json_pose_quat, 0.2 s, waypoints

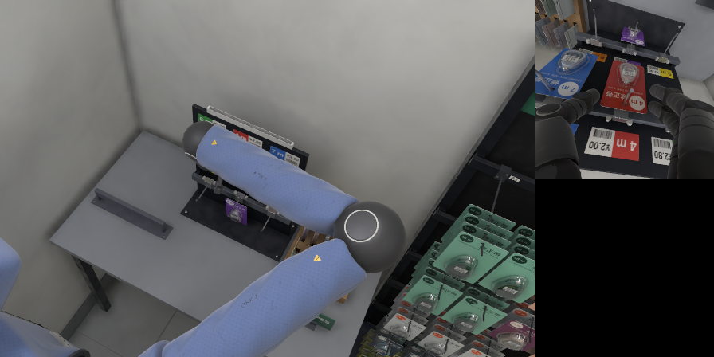R 780 -118 367, 55 1 -84, -15 99 -8, 84, tips 0 -54 177, 15 52 178, -15 53 178. Base. Camera 31 -493 1533, 53 20 -82, 45 -89 8
{"arm": {"position": [0.780, -0.118, 0.367], "rotation": [0.285, -0.083, 0.955, -0.018], "gripper": 0.084, "thumb": [0.000, -0.054, 0.177], "index": [0.015, 0.052, 0.178], "middle": [-0.015, 0.053, 0.178]}, "base": [0.000, 0.000, 0.000]}

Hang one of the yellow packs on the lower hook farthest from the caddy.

{"arm": {"position": [0.763, -0.119, 0.370], "gripper": 0.085}}
